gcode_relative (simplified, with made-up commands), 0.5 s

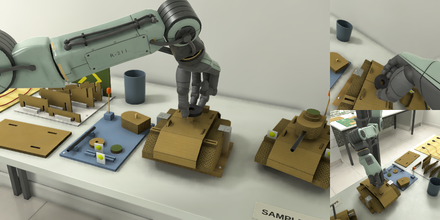R 350 -621 983, 0 0 -100, 86 -51 0, 47, tips 19 22 149, 31 88 150, 8 88 150, -13 49 74. Camera -388 -559 1354, 88 1 -47, 2 -100 2

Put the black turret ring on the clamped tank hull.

G91 G1 X-0.8 Y0.9 Z-24.2 A0.0 B0.0 C0.0 S32.2
M100 (ring) 0.0 0.0 -0.9
